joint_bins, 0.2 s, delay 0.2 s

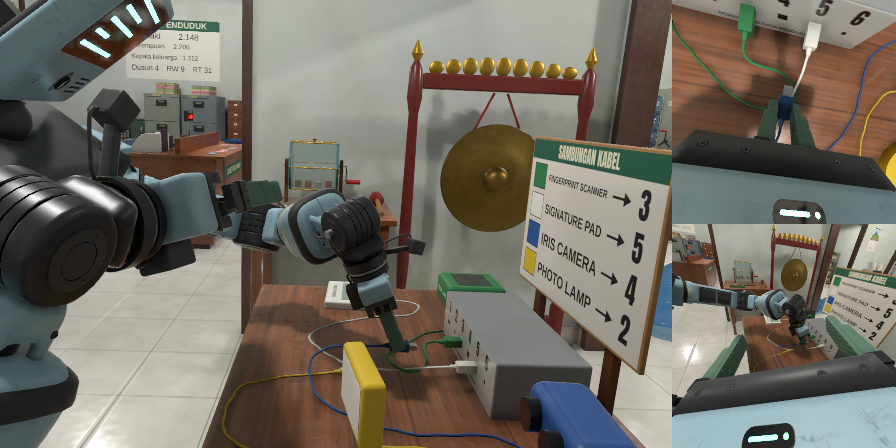R joints 75 29 -6 121 -80 71 -38, 475 -116 332, 19 98 -7, 93 -16 33, 110. L joints 103 30 -64 88 -129 92 57, 658 190 72, 39 6 -92, 14 -99 0, 18. Torso joints 312. Camera 661 -599 428, -13 97 -21, 99 15 4

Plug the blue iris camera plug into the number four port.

128 128 128 128 128 128 128 255 130 121 127 105 126 118 116 0 128
